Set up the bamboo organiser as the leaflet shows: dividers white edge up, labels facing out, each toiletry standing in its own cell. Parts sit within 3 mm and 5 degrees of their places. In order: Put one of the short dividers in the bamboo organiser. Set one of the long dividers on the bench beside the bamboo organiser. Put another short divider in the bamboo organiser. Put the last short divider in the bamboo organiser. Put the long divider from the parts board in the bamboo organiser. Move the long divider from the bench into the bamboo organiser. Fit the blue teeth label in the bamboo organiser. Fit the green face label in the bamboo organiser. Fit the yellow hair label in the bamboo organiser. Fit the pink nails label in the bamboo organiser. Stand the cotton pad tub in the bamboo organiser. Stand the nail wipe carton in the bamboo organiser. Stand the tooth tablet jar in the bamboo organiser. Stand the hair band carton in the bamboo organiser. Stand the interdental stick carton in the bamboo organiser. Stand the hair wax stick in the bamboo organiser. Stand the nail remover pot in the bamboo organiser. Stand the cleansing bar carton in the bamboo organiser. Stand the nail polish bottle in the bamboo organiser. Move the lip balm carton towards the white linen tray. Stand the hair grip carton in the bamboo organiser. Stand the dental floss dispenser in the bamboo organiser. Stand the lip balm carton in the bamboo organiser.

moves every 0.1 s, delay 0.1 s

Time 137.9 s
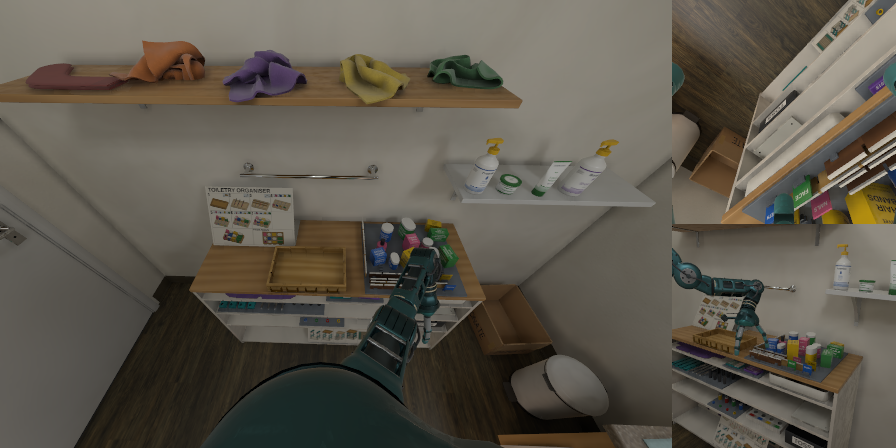C547 R571695327500600500481500598148t500416653i573542653m427542653e532625290 E489547

hold
R495503501t500506500i495497500m505497500
R488508504501501500500t500512500i490494500m510494500
R475517508501502500500t500511500i490494500m510494500
R460526511502503501500t500509500i491495500m509495500
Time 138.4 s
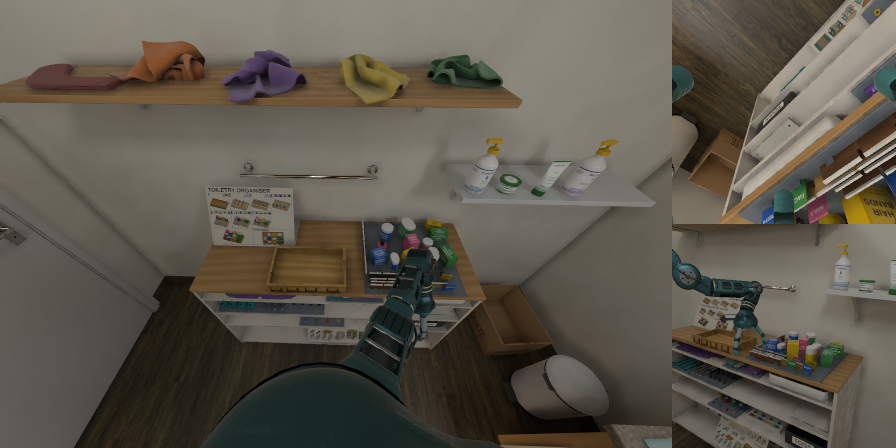C547 R567697329500600501483499598134t500425653i565538653m435538653e531626290 E489547

R450530512503505501500t500506500i491495500m509495500
R445530512503506500500t500505500i491495500m509495500
R442526510503507501500t500505500i491495500m509495500
R439523507503508501500t500507500i491495500m509495500
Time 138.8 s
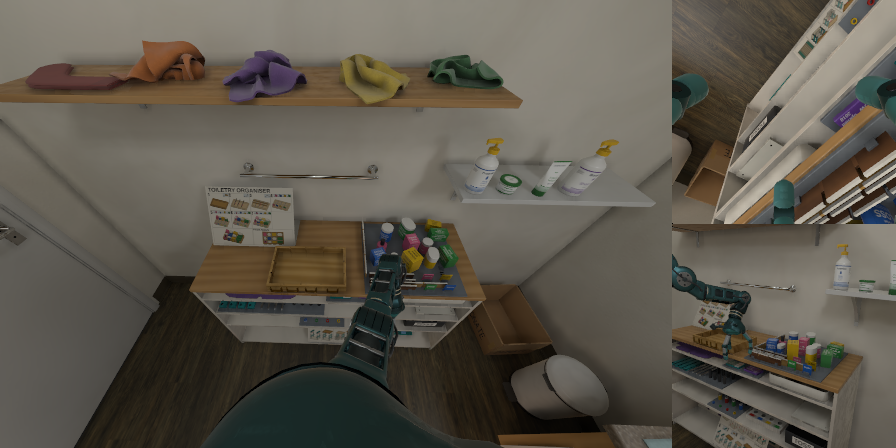C547 R545710334500600504490496599113t500433653i555532653m445532653e522628291 E489547

R438518505503509501500t500508500i491495500m510495500
R437515503503509502500t500508500i490494500m510494500
R436510502503510502500t500508500i490494500m510494500
R435506500502510502500t500508500i490494500m510494500
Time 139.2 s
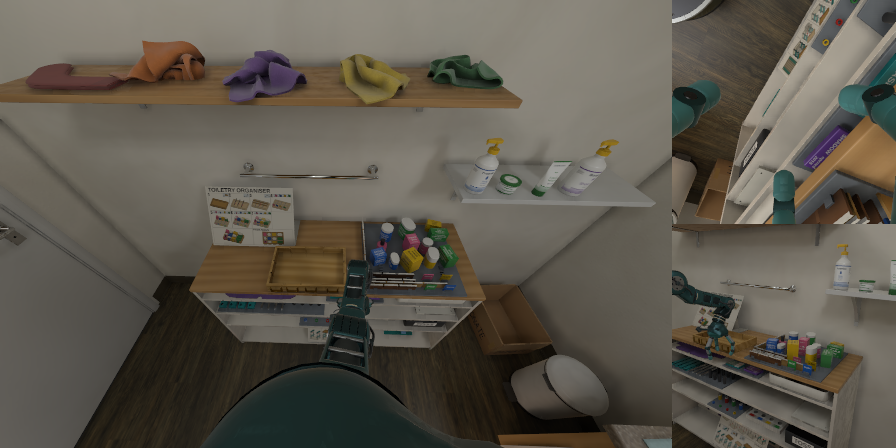C547 R521717336500600508502492600093t500441653i546526653m455526653e510632289 E489547

R435502497501510502500t500508500i490494500m510494500
R435498495501510502500t500508500i489494500m511494500
R436493493501509502500t500511500i489494500m511494500
R436490491501508502500t500512500i495497500m505497500
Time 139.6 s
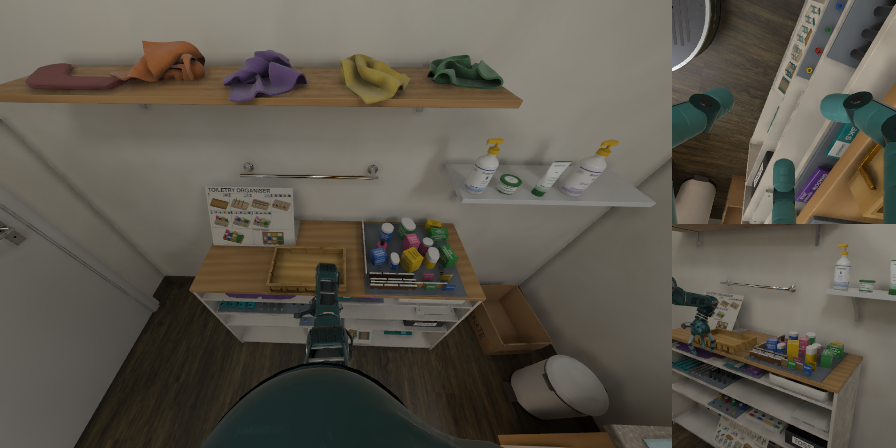C547 R489718334500600510519490598064t500452653i532518653m468518653e499636285 E489547

R437486490500508502500t500513500i495497500m505497500
R438483489500507502500t500513500i496498500
R439480488499506502500t500504499i492495498m508495498
R440478486498505501500t500514495i480489491m520489491
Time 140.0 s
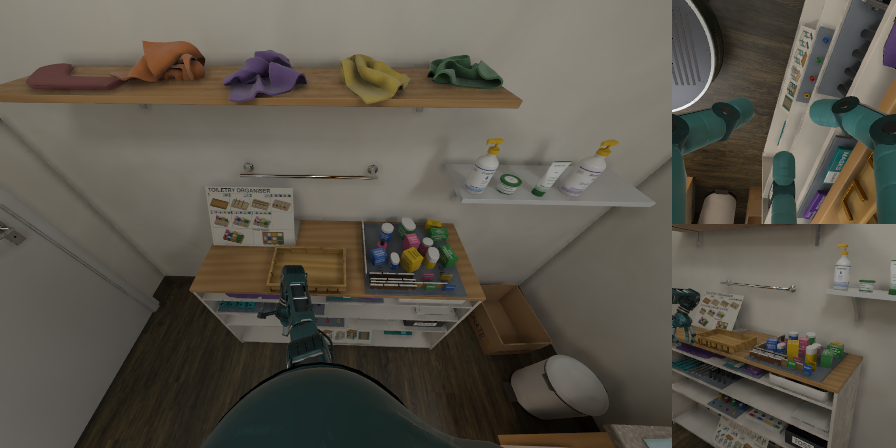C547 R462712330500600510530490595044t500468653i525515653m474515653e489638280 E489547

R440476485498504501500t500503499i497499499m503498499
R441477484498503501500t500502501i505503502m495503502
R441478484498503501500
R440479483498504501500
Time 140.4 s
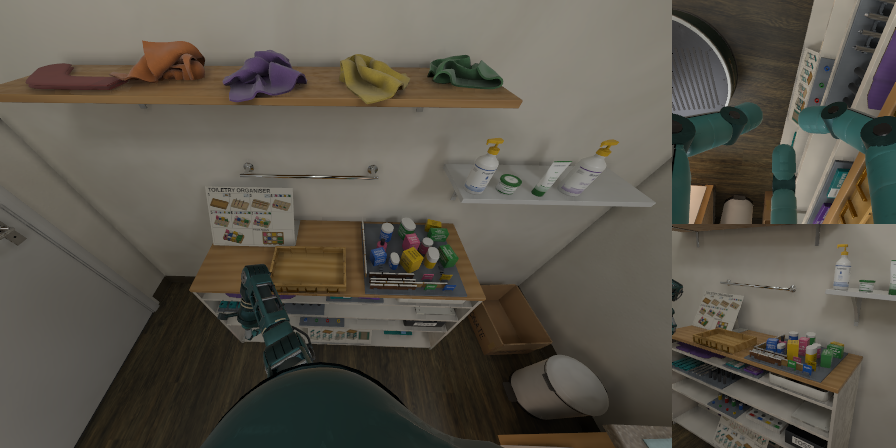C547 R436702323501600507536493593033t500472652i520512651m480512651e478635280 E489547

R440481482497504501500
R440482482497504501500
R442484482497503501500
R445486483497503501500
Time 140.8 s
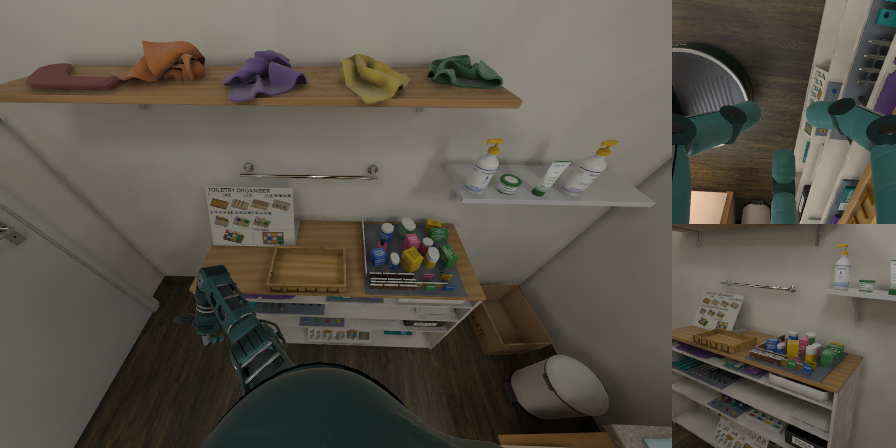C547 R412695315501600503541496591039t500472653i524514653m476514653e463628282 E489547

R457489487
R473492492499501501500
R487496496499501501500
hold
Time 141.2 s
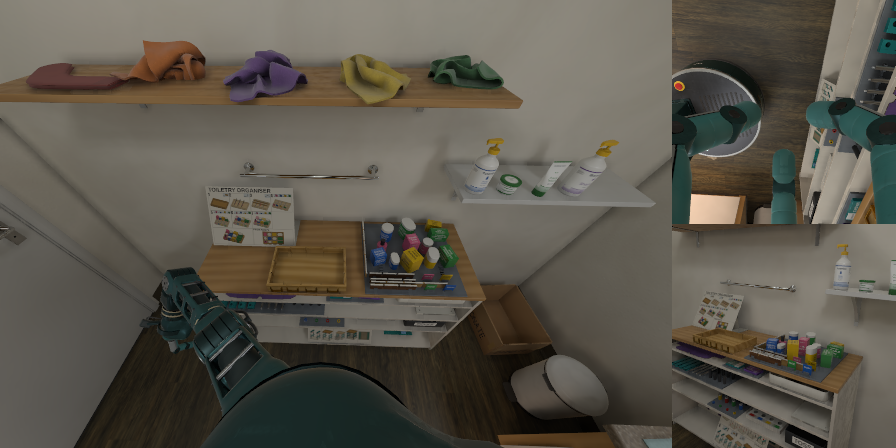C547 R393690309501600500544499590039t500472653i524514653m476514653e450616284 E489547

hold
hold
hold
B500500499
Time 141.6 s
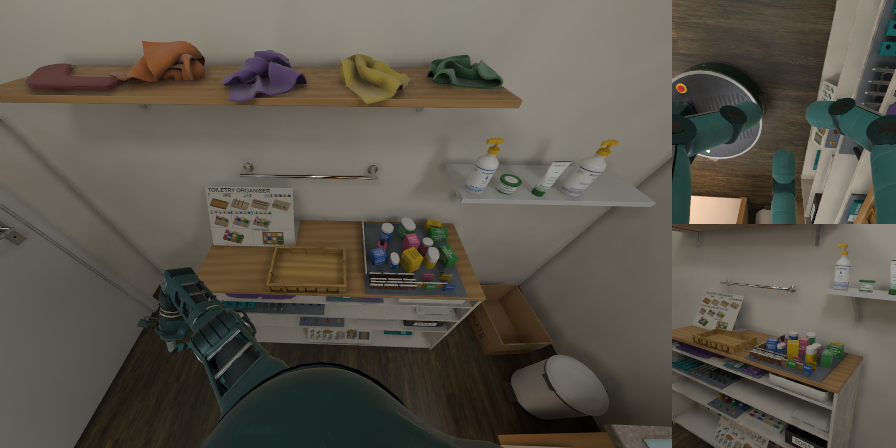C547 R392690309500600500545500590039t500472653i524514653m476514653e449616284 E489547

B501500494
B501500484
B502500473
R501500501 B503500463
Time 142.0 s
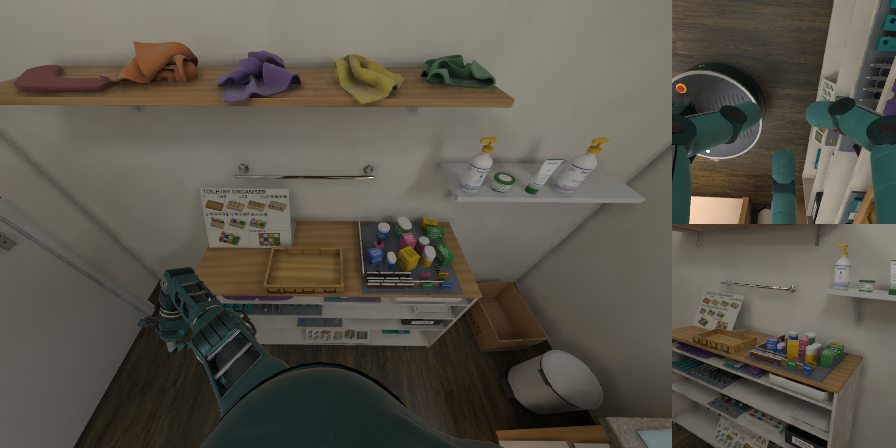C547 R393690309500600500545500590039t500472653i524514653m476514653e450616284 E489547

B504500453
R501500502 B505500445
B506500437
B506500431
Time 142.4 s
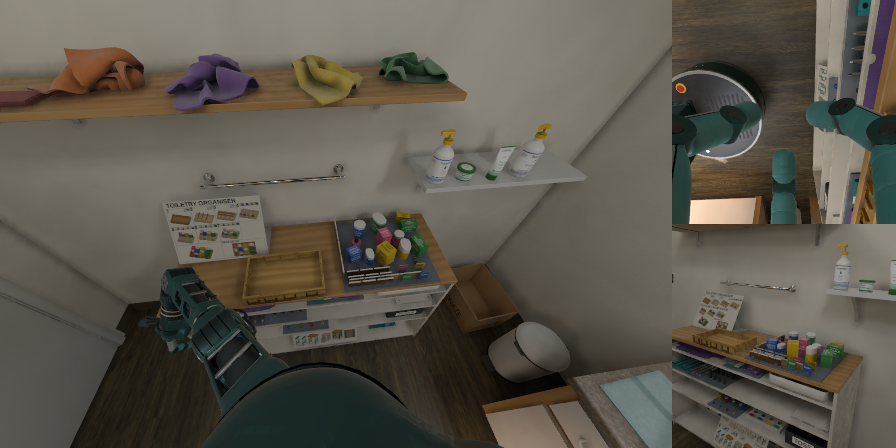C547 R393690310500600500545500590039t500472653i524514653m476514653e448615283 E489547

B506500427
B507500424
B507500422
B507499421
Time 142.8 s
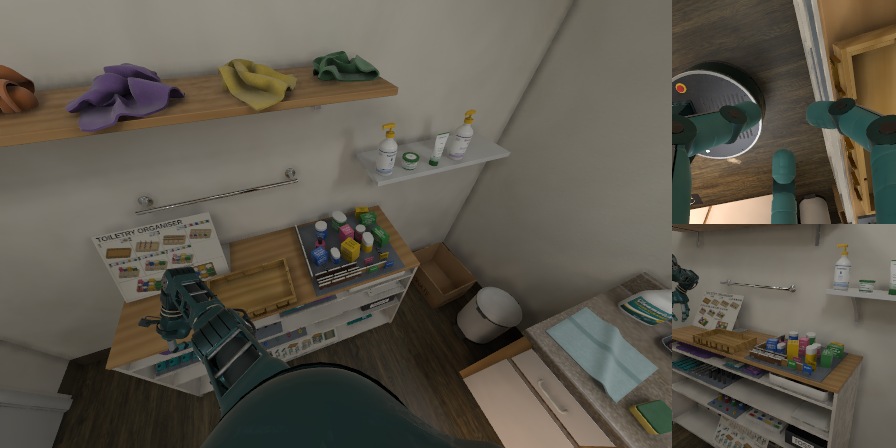C547 R393690310500600500545500590039t500472653i524514653m476514653e448615282 E489547

B507499422
B507499424
B506500429
B506500434
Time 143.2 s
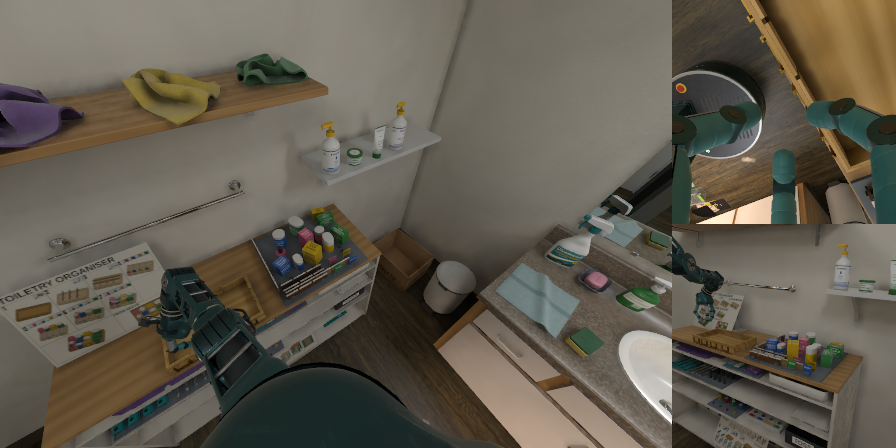C547 R393690309500600500545500590039t500472653i524514653m476514653e449615284 E489547

B505500441
B504500448
B504500457
B503500467
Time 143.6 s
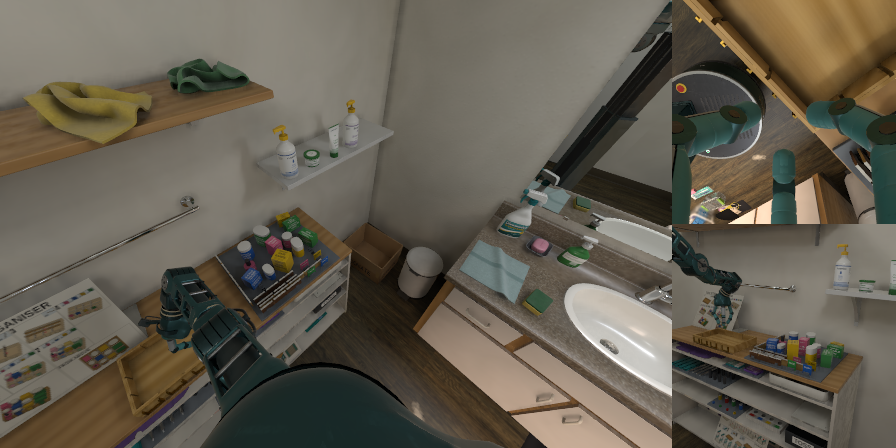C547 R393690309500600500545500590039t500472653i524514653m476514653e448615283 E489547

B502500478
R499500499 B501500489
R499500498 B503500500
B511500514
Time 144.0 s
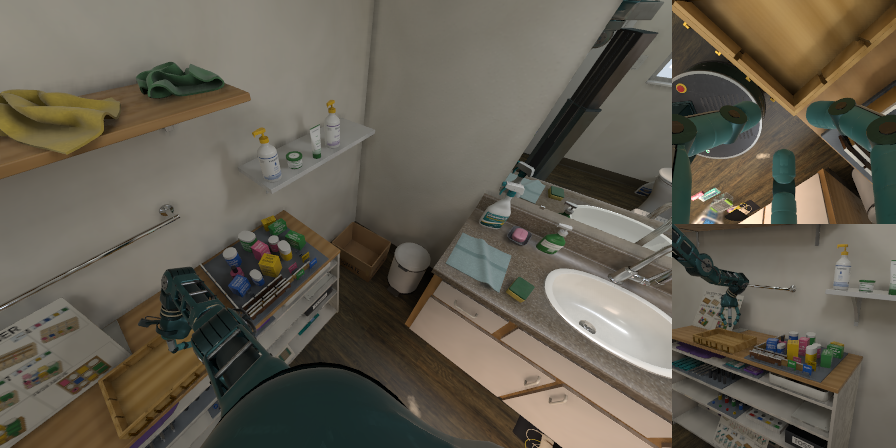C547 R393690309500600500545500590039t500472653i524514653m476514653e449615284 E489547

B523500529
R499501502 B535501543
R498502504 B545502554
B553503563
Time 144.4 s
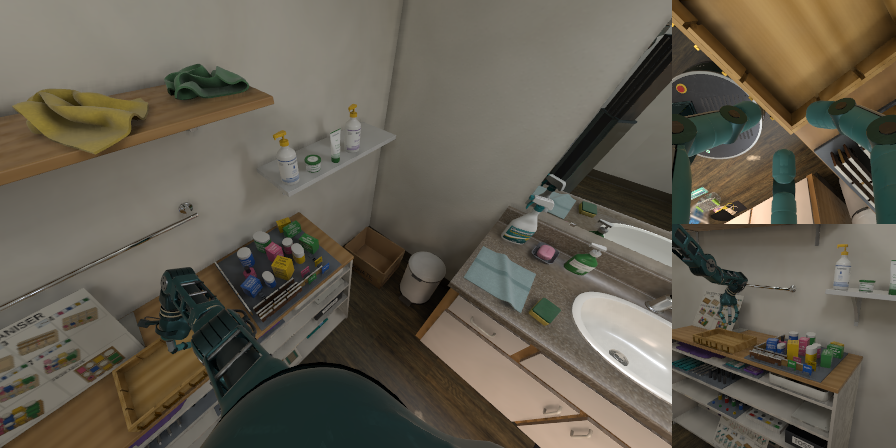C547 R392690310500600500545500590039t500472653i524514653m476514653e451616284 E489547

B558503568
R498501499 B560504571
B560504572
B558504569
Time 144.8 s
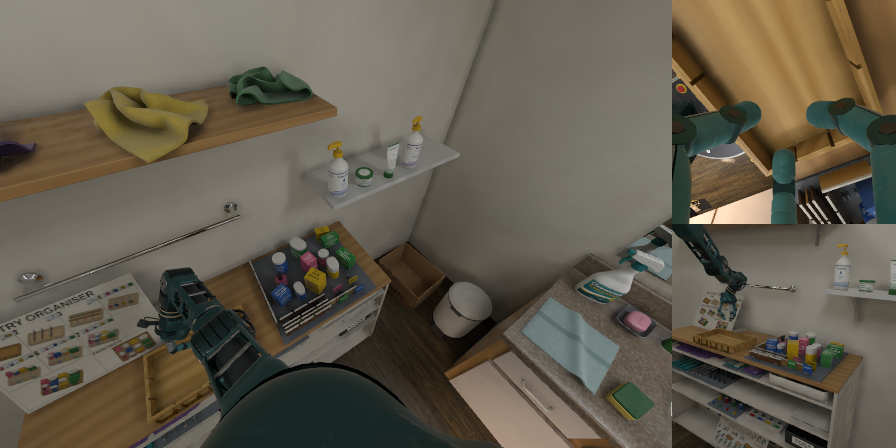C547 R392690309500600500545500590039t500472653i524514653m476514653e449615283 E489547

R500500500 B553503562
B545502553
R501499499 B536502542
B524501530
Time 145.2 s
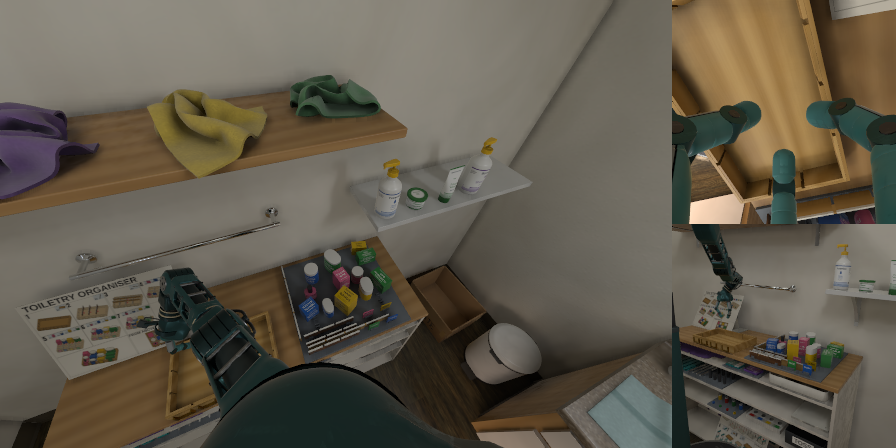C547 R392690308501600500545500590039t500472653i524514653m476514653e451615282 E489547

B512501514
R502498498
hold
hold
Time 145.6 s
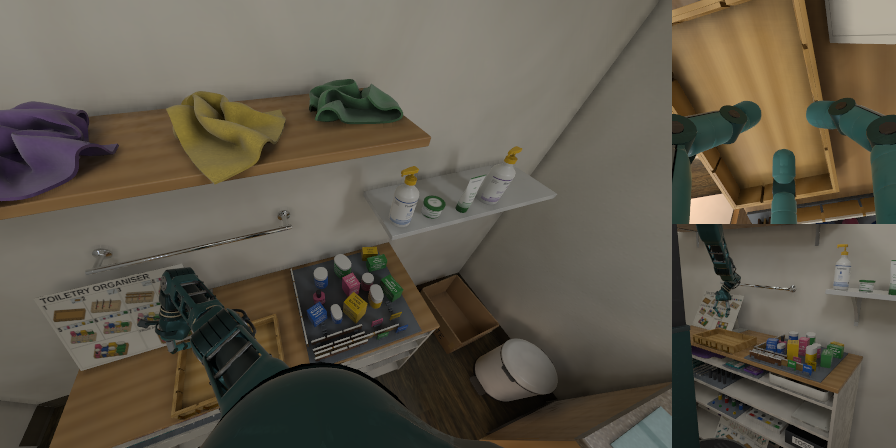C547 R393690309501600500545500590039t500472653i524514653m476514653e449615284 E489547

hold
hold
B500500500 E503500
E520497
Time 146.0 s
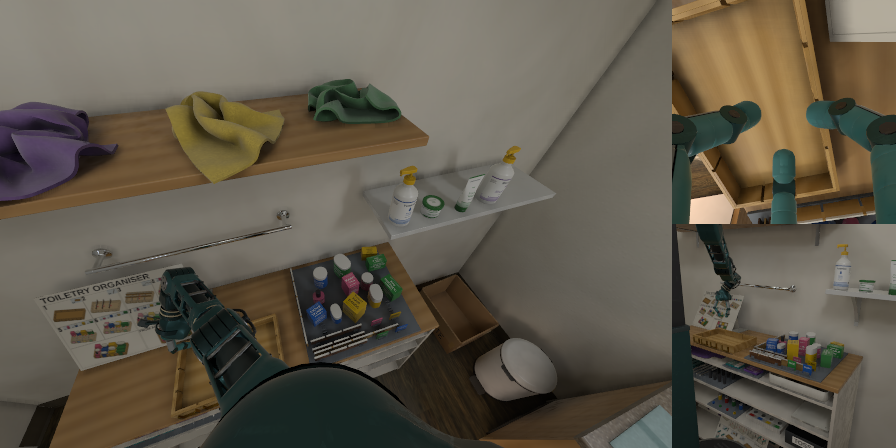C547 R393690309500600500545500590039t500472653i524514653m476514653e449615284 E489547

E546493
E568490
E570489
E550492
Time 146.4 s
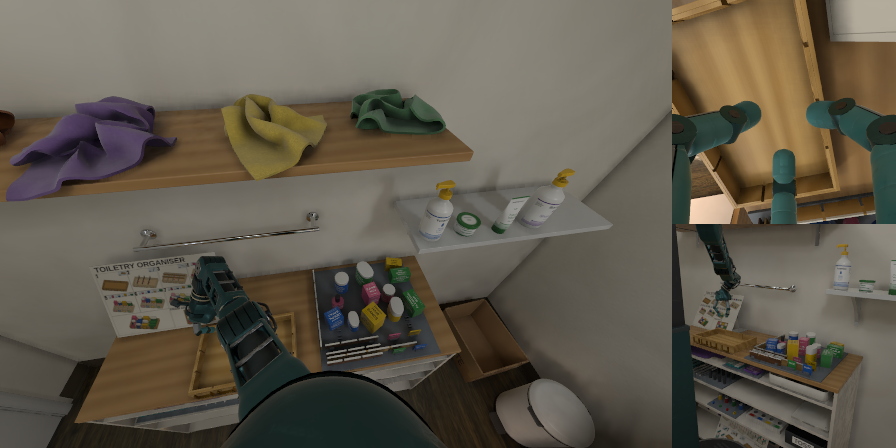C545 R410691329500600500561500579039t500472653i524514653m476514653e461616294 E500545

hold
hold
hold
hold
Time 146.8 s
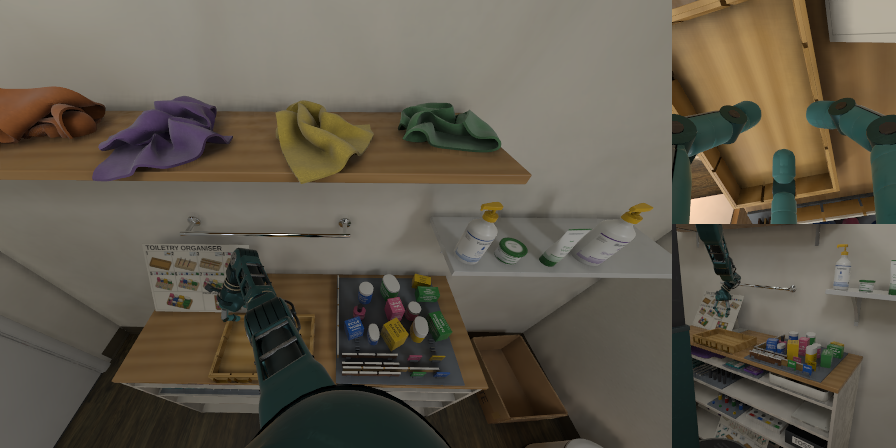C544 R424691340500600500571500571039t500472653i524514653m476514653e470616298 E508544

hold
hold
R503501500500502500500t500502500i498499500m502499500
R507501499500505500500t500505500i495497500m505497500
R516502496500509500500t500505500
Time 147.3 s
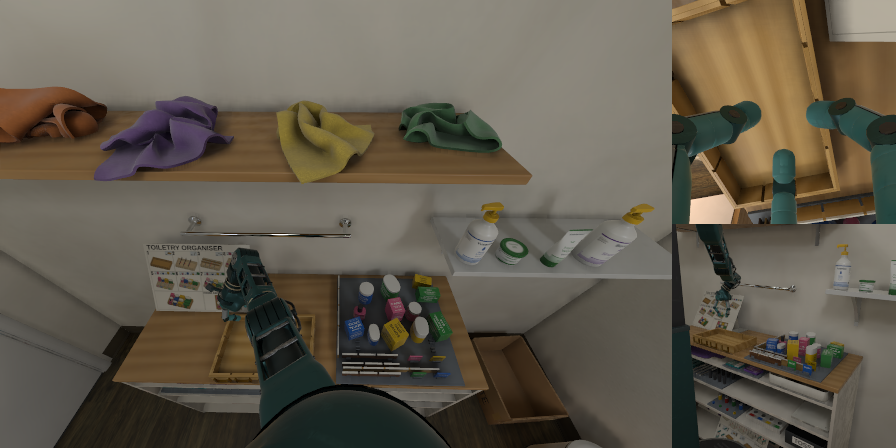C544 R424691340500600500571500570039t500472653i524514653m476514653e470617297 E508544

R524503494500514500500t500505500i495497500m505497500
R532504492499520500500i498499500m502499500
R539505491499525500500t500508497i490494495m510494495
R548507489499530500500t500502500i498499500m502499500
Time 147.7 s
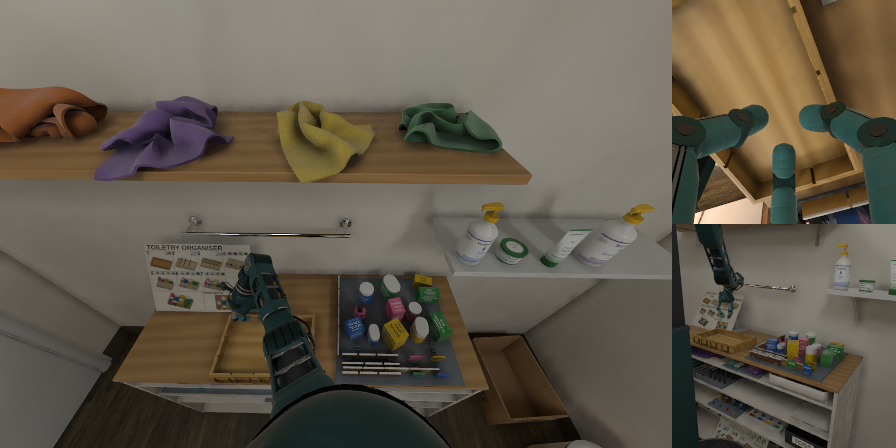C544 R434692338500600499585500553026t500478653i518511653m481511653e480629289 E508544

R554508487499534499500t500507497i491495496m509495496
R558508486499537499500t500513494i484491491m516491491
R560508485499538499500t500499501i503501501m498501501
R561509485499539498500
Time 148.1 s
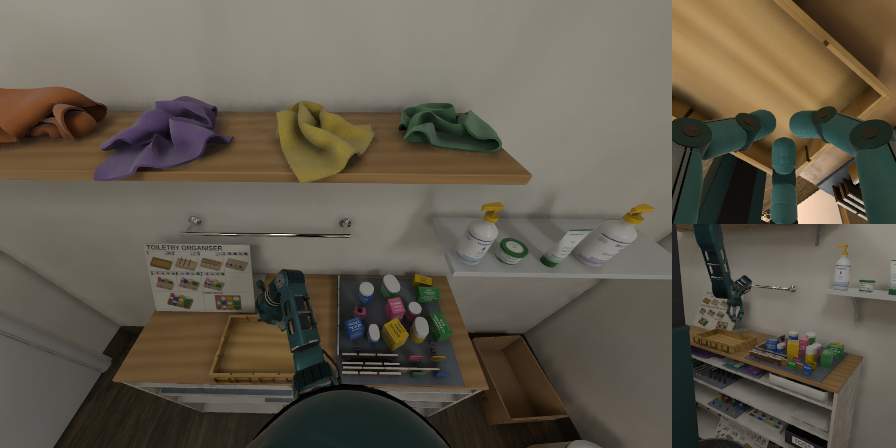C544 R457695332500600498600500506006t500487649i509505648m491505648e495642272 E508544

R561510486499539498500
R561510486500539498500
R562509486499539497500m498501501
R562510486499539497500
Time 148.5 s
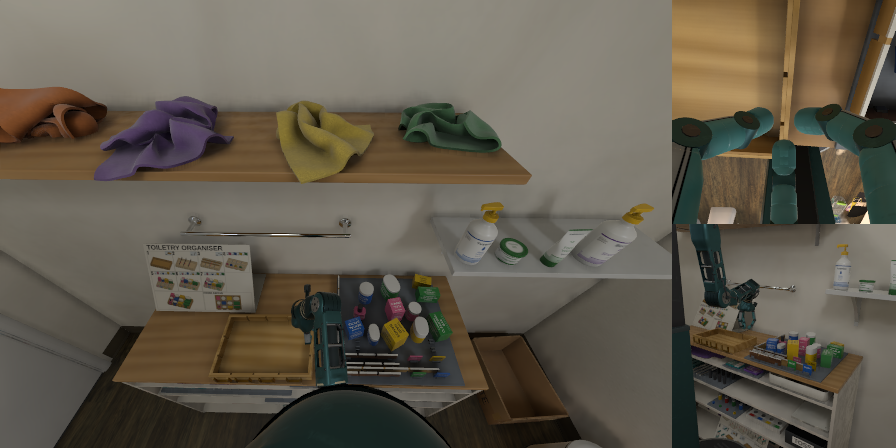C544 R480699326499600496589499455019t500482652i515509652m485509652e504648253 E508544

R561511487499538497500i500500501
R561512487499538497500
R561513487499538496500
R557517487499536496500
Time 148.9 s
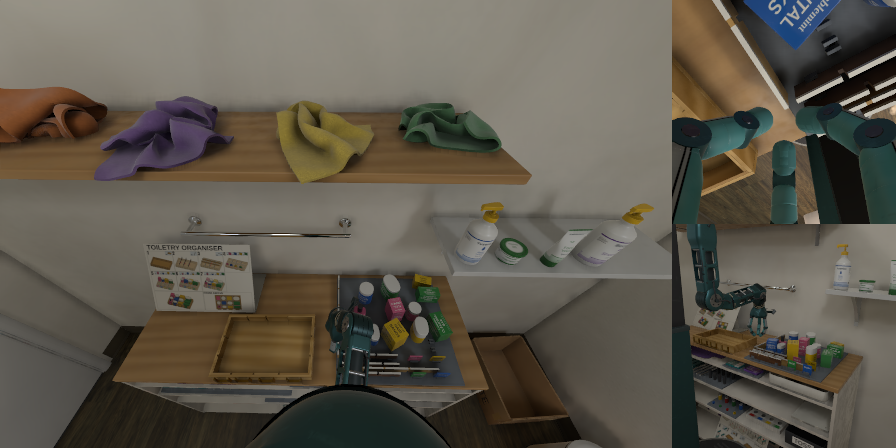C544 R510704319498600495543496410021t500482652i516510653m484509652e505649242 E508544

R550521488499531497500
R532521494499519497500
R513519498499507498500
R503511500
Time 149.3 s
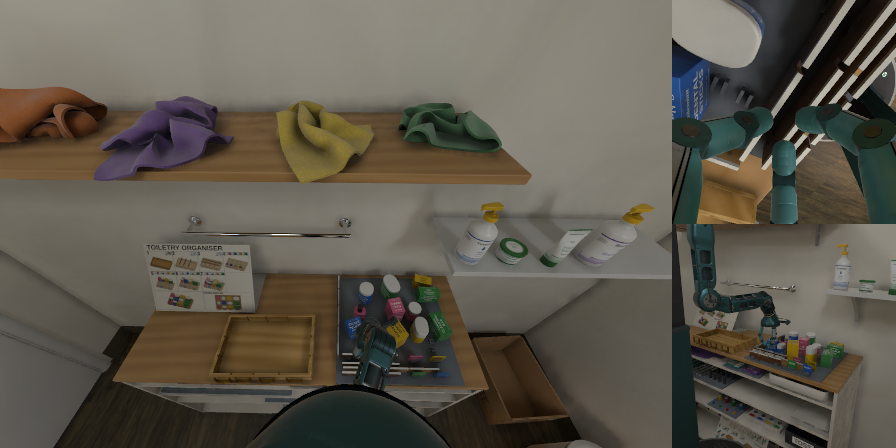C544 R531712314499600494499494400021t500482652i516509653m484509652e505649240 E508544

R500504501500500499500
hold
hold
hold
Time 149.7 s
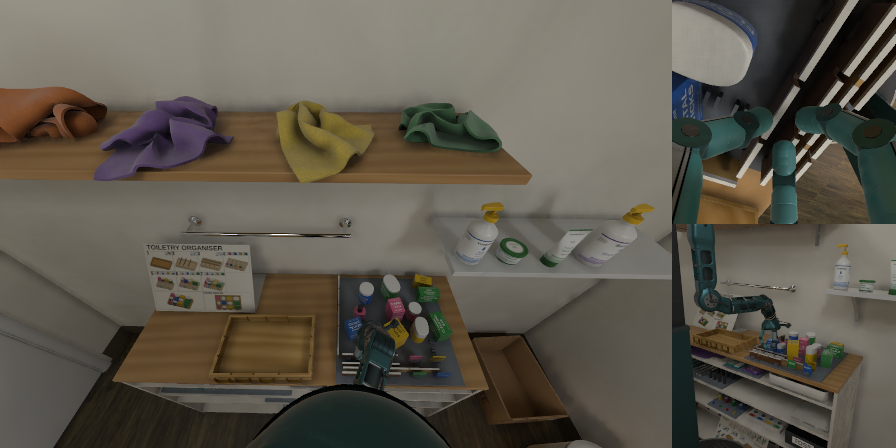C544 R531715314499600494498494400021t500482652i516509653m484509652e505649240 E508544

R501503500
R501508500
R501512500
R500515500
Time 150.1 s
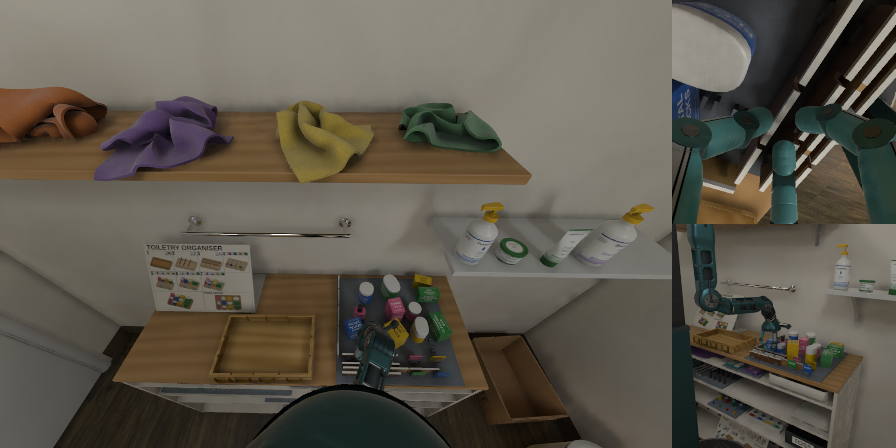C544 R532717314500600493498493400021t500482652i516509653m484509652e505649241 E508544

R500513500
R500509500
R500504500
hold
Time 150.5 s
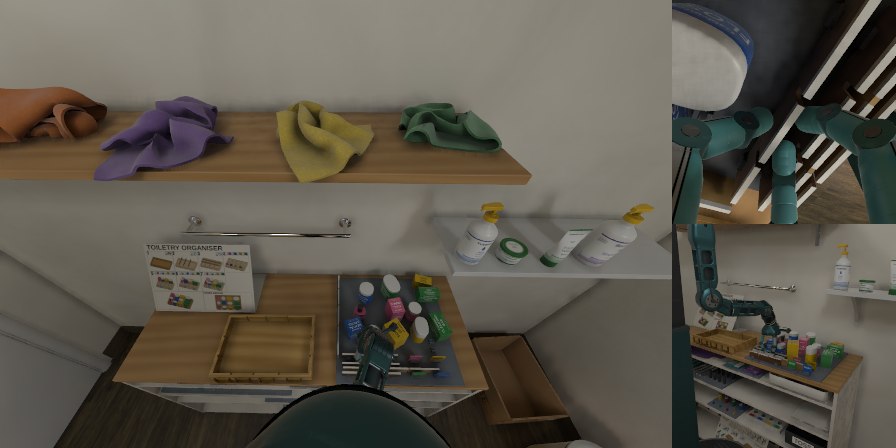C544 R532722314500600493498493400021t500482652i516509653m484509652e505649242 E508544

R500500500
hold
Rt500502500i497498500m502499500
Rt500505500i495497500m504498500
hold
Rt500505500i495497499m504498500
Rt500505500i495497499m504498500
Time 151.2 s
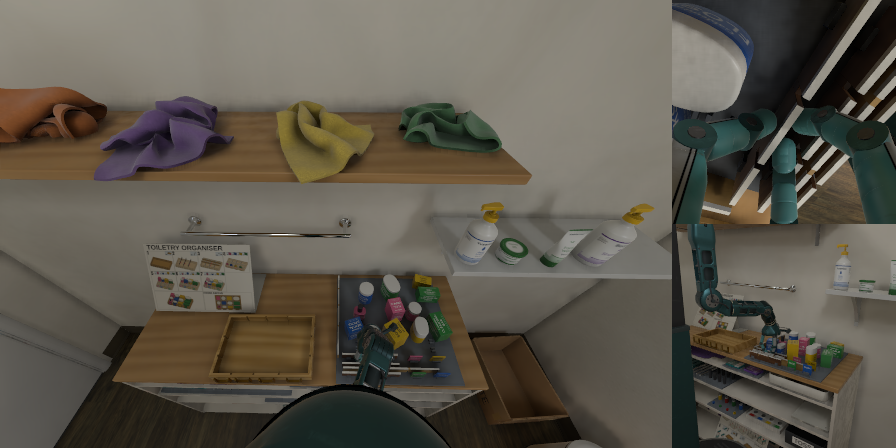C544 R532722314500600494498494400015t500485652i513508653m486508652e505649242 E508544

Rt500503500i495497500m504498500
Rt500499500i500500499m505497500
Ri500500499
Rm505497499
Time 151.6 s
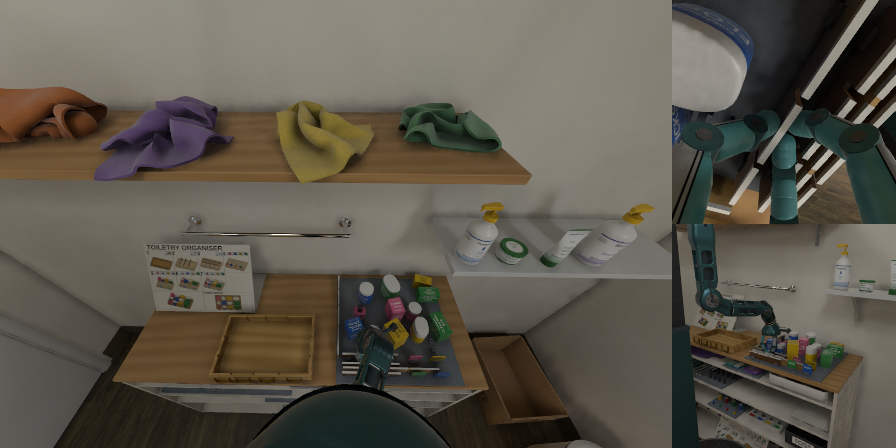C544 R532722314500600494498494400008t500487653i510506653m490506653e505649242 E508544

Rt500505498i495497498m505497497
Rt500514493i485492491m514492490
Rt500521488i477487484m523487482
Rt500523487i477487482m524486480
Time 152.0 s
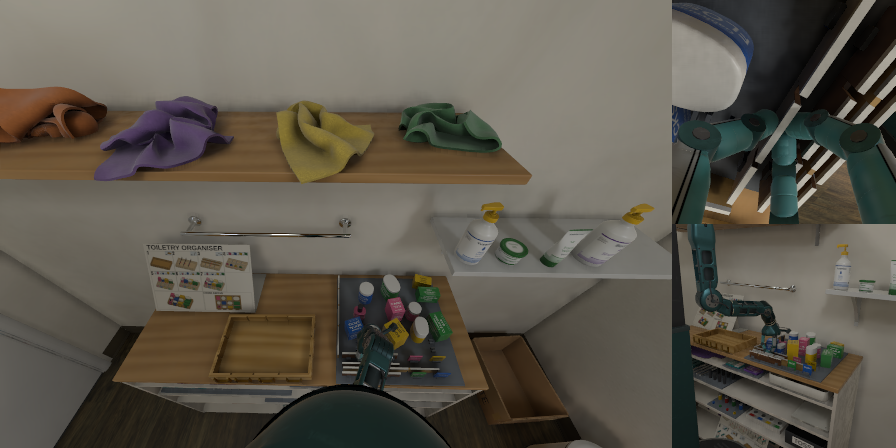C544 R532722314500600494498494400003t500487653i507504651m493504652e505649242 E508544

R500498500
R500496500
R500493500
R500490499
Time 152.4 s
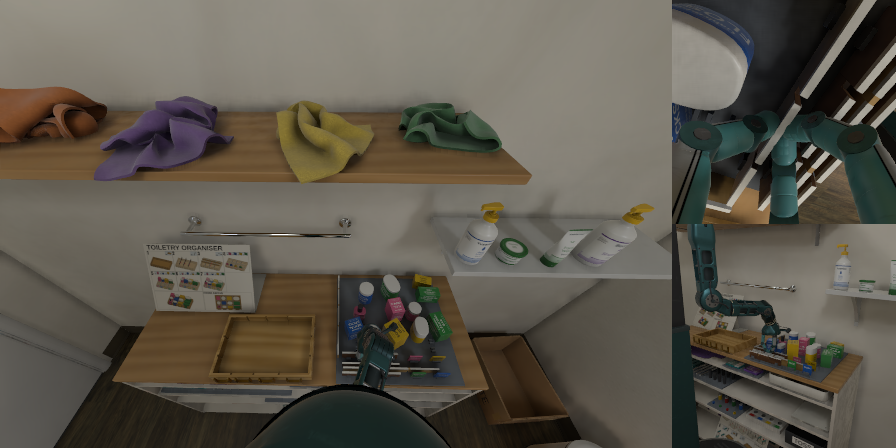C544 R532721314500600494498494400001t500488652i506503650m494503651e505649241 E508544

R500487500
R499484500
R496479499500498500500
R491476499500495500500
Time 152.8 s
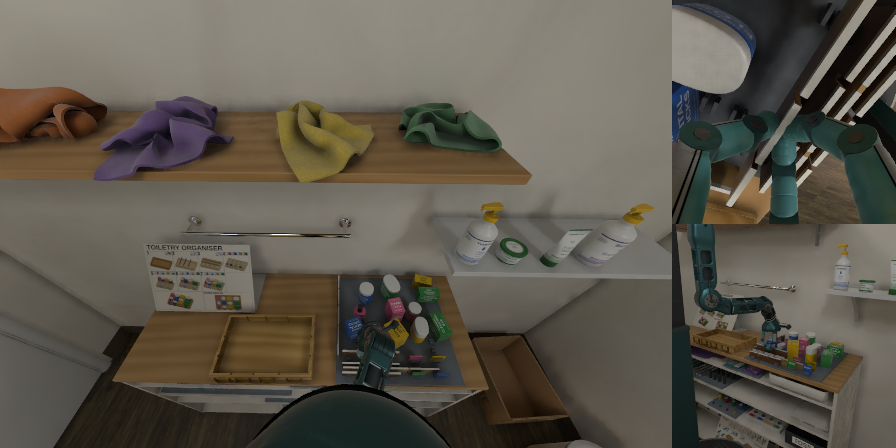C544 R532715314500600494498494400001t500488652i506503650m494503651e505649240 E508544

R481477499501490500500
R471479499501485501500
R461482501501479501500
R455485503502474501500
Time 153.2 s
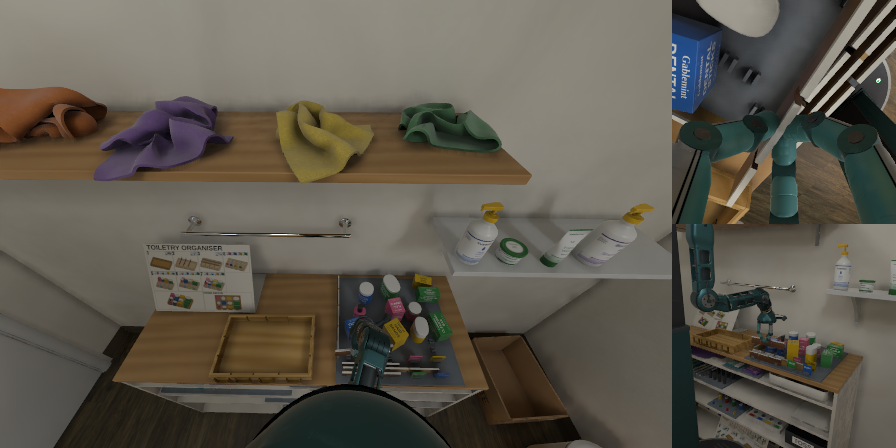C544 R525707314501600495509495401001t500488652i506503650m494503651e504649237 E508544

R448488504502469502500
R442491506502465503500
R438495509503462503500
R435499510503460502500
